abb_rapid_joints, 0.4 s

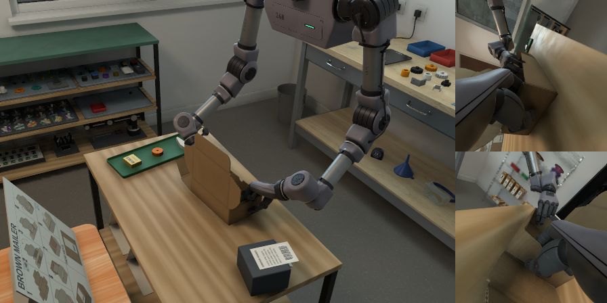R joints -5 8 62 -113 72 58, 308 -103 798, 5 29 -96, 0 96 29, 0, tips 14 43 123, 21 54 126, 5 55 126, -12 42 56, -28 40 50. L joints -16 6 72 -104 57 33, 316 107 810, 47 -23 -85, 11 97 -20, 4, tips 11 -40 120, 21 -58 124, 5 -59 123, -12 -44 55, -28 -41 51. Torso joints 624. Base. Camera 1105 878 1742, -56 -63 -54, -77 64 4
T_ROB_R: MoveAbsJ [-5.0,7.6,61.7,-112.9,72.3,58.4], vmax, fine, tool0;
T_ROB_R: g_MoveTo 0.0;
T_ROB_R: Set_thumb [13.7,42.8,123.3];
T_ROB_R: Set_index [21.0,53.8,125.7];
T_ROB_R: Set_middle [5.0,55.3,125.8];
T_ROB_R: Set_ring [-11.7,42.4,55.7];
T_ROB_R: Set_little [-27.7,39.8,50.4];
T_ROB_L: MoveAbsJ [-16.1,6.3,72.3,-104.3,57.1,33.3], vmax, fine, tool0;
T_ROB_L: g_MoveTo 3.9;
T_ROB_L: Set_thumb [11.2,-39.9,120.5];
T_ROB_L: Set_index [21.5,-58.5,123.7];
T_ROB_L: Set_middle [5.0,-59.2,123.1];
T_ROB_L: Set_ring [-11.9,-43.7,55.1];
T_ROB_L: Set_little [-27.8,-40.6,50.7];
Set_torso [624.2];
Set_base [0.0,0.0,0.0];

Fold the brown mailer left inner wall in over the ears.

T_ROB_R: MoveAbsJ [-4.2,7.4,59.0,-113.3,72.4,58.2], vmax, fine, tool0;
T_ROB_R: Set_thumb [18.2,68.6,110.5];
T_ROB_R: Set_index [20.0,36.6,117.9];
T_ROB_R: Set_middle [5.0,41.8,117.7];
T_ROB_R: Set_ring [-11.6,42.4,55.6];
T_ROB_R: Set_little [-27.3,39.1,51.2];
T_ROB_L: MoveAbsJ [-14.9,5.8,68.5,-104.2,56.4,31.2], vmax, fine, tool0;
T_ROB_L: g_MoveTo 0.4;
T_ROB_L: Set_thumb [16.2,-41.4,121.5];
T_ROB_L: Set_index [21.5,-59.1,123.8];
T_ROB_L: Set_middle [5.0,-57.9,123.4];
T_ROB_L: Set_ring [-11.7,-43.6,55.4];
T_ROB_L: Set_little [-27.7,-40.8,50.7];
Set_torso [622.4];
